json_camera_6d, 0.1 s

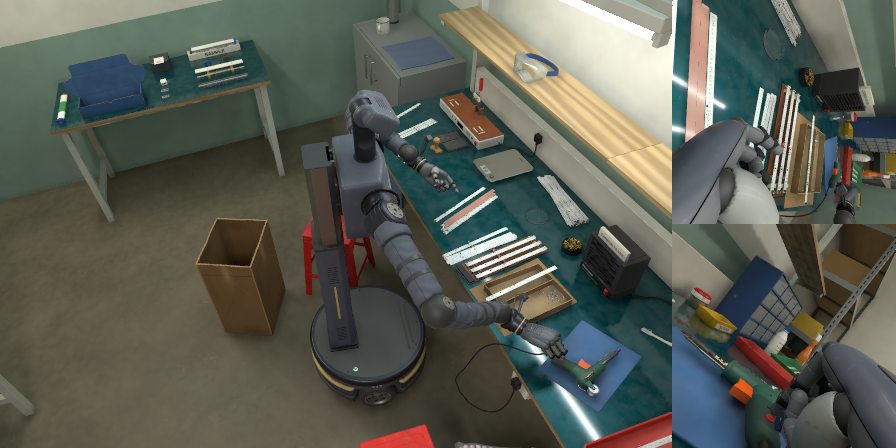R 692 405 1611, 58 79 17, 50 -18 -85, 0, tips 21 44 80, 17 47 124, 6 44 74, -10 41 66, -22 38 59. L 425 -144 2005, 21 61 -77, -83 -30 -47, 56, tips 15 2 124, 15 -95 126, 6 -44 74, -10 -40 66, -21 -39 59. Base. Camera 2293, -10 -71 -70
{"right": {"position": [0.692, 0.405, 1.611], "rotation": [0.641, -0.579, 0.503, 0.501, -0.181, -0.847], "gripper": 0.000, "thumb": [0.021, 0.044, 0.080], "index": [0.017, 0.047, 0.124], "middle": [0.006, 0.044, 0.074], "ring": [-0.010, 0.041, 0.066], "little": [-0.022, 0.038, 0.059]}, "left": {"position": [0.425, -0.144, 2.005], "rotation": [0.512, -0.736, -0.443, -0.833, -0.299, -0.466], "gripper": 0.056, "thumb": [0.015, 0.002, 0.124], "index": [0.015, -0.095, 0.126], "middle": [0.006, -0.044, 0.074], "ring": [-0.010, -0.040, 0.066], "little": [-0.021, -0.039, 0.059]}, "base": [0.000, 0.000, 0.000]}

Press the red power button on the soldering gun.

{"right": {"position": [0.692, 0.401, 1.607], "rotation": [0.641, -0.579, 0.504, 0.501, -0.181, -0.846], "gripper": 0.000, "thumb": [0.021, 0.044, 0.080], "index": [0.017, 0.048, 0.125], "middle": [0.006, 0.044, 0.074], "ring": [-0.010, 0.041, 0.066], "little": [-0.022, 0.038, 0.059]}, "left": {"position": [0.425, -0.144, 2.004], "rotation": [0.512, -0.736, -0.443, -0.833, -0.299, -0.466], "gripper": 0.057, "thumb": [0.015, 0.002, 0.124], "index": [0.015, -0.096, 0.126], "middle": [0.006, -0.044, 0.074], "ring": [-0.010, -0.040, 0.066], "little": [-0.021, -0.039, 0.059]}, "base": [0.000, 0.000, 0.000]}
